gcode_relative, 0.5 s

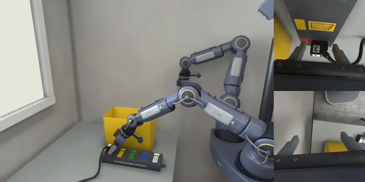R 290 -339 275, 0 0 -100, 0 100 0, 110. L 707 -66 67, 57 -12 -81, 21 98 0, 70. Camera 528 878 673, 5 -96 -28, -100 -5 -1

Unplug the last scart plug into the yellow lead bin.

T1 G91 G1 X-0.3 Y0.2 Z0.1
T2 G91 G1 X6.7 Y-1.9 Z-9.1 A0.0 B0.0 C-0.2 S8.5
